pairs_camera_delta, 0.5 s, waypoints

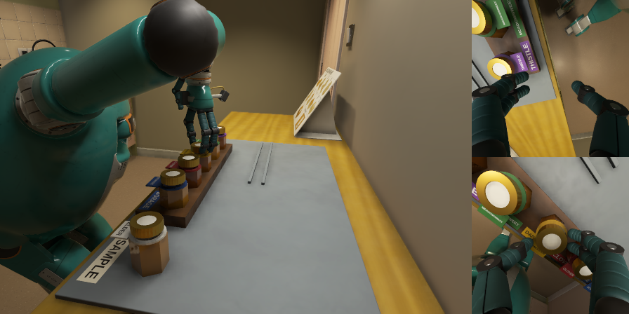R -93 -35 721, -3 94 35, 59 30 -75, 52, tips 0 -35 145, 12 34 147, -12 34 147. L -144 -162 913, -2 93 37, -88 -19 44, 65, tips 0 42 145, 12 -40 146, -12 -40 146. Base. Camera 330, 2 -93 -36

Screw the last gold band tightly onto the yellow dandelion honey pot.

R: position x=+0 y=+0 z=+0 rotation rx=+0.6 ry=-19.6 rz=-7.3 grip=-1 thumb thumb_x=+0 thumb_y=+2 thumb_z=+0 index index_x=+0 index_y=-2 index_z=+0 middle middle_x=+0 middle_y=-2 middle_z=+0 | L: position x=+0 y=+0 z=+0 grip=+1 thumb thumb_x=+0 thumb_y=+0 thumb_z=+0 middle middle_x=+0 middle_y=+0 middle_z=+0 | base forward=+0 left=+0 turn_left=+0.0
